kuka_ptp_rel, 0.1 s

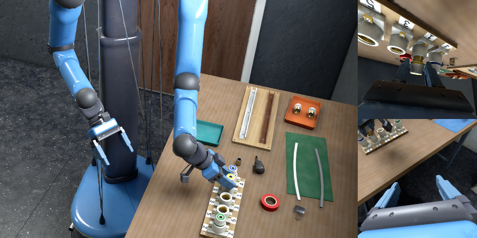R joints -5 -38 130 19 -45 153, 361 -142 880, 71 28 -65, 40 -92 3, 94. L joints -23 22 74 -47 -99 92, 574 178 876, 21 69 -69, -96 27 -2, 41. Torso joints 696. Base. Camera 1441 -435 1959, -70 33 -63, 37 93 8

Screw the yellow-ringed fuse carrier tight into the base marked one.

R: PTP_REL {A1 -0.13, A2 -0.10, A3 0.08, A4 -0.13, A5 0.08, A6 0.15}
L: PTP_REL {A1 3.19, A2 2.39, A3 -0.88, A4 7.63, A5 -3.49, A6 6.50}
